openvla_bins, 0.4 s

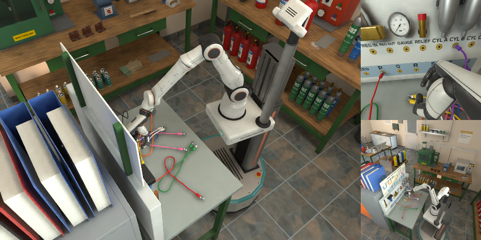R -226 162 1570, 19 94 27, -96 24 -15, 11, tips 24 44 155, 25 91 157, 9 61 105, -14 57 94, -30 55 85. Base. Camera 1409, 1 -64 -77

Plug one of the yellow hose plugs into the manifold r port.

112 136 157 133 101 117 20 128 128 128 128 128 128 128 128 128 128 128 128 128 128 128 128 128 128
